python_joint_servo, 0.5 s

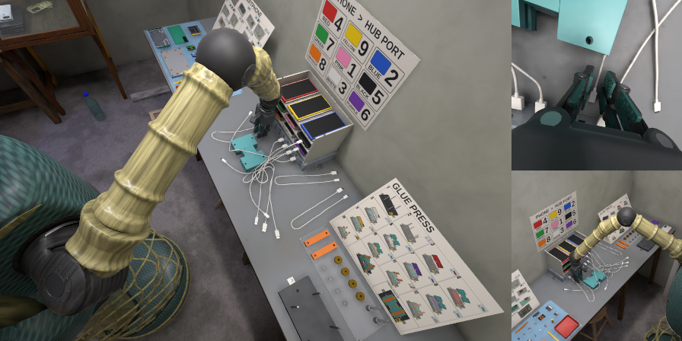R joints 124 1 6 87 -7 -41 34, 829 -174 20, -5 2 -100, 44 90 0, 20. Torso joints 653. Base. Camera 191 -501 943, 44 21 -87, 59 -80 10
arm.servo_j([2.172, 0.024, 0.110, 1.514, -0.117, -0.716, 0.594])
arm.gripper.move(0.020)
torso.move(0.653)
base.move(0.000, 0.000, 0.000)

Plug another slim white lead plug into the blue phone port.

arm.servo_j([2.167, 0.021, 0.108, 1.510, -0.117, -0.722, 0.595])
arm.gripper.move(0.010)
